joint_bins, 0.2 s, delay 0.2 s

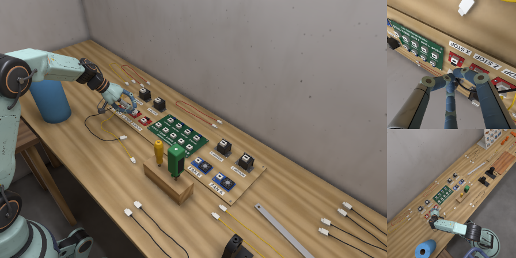R joints -28 16 99 -55 50 -16, 543 128 954, 50 -37 -78, 29 92 -25, 4, tips 0 0 144, 14 4 146, -14 6 146. Torso joints 153. Base. Camera 64 -654 1679, 55 48 -69, 69 -73 4

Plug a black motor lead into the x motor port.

133 130 118 143 125 137 7 128 128 128 128 128 128 128 128 128 128 128 128 128
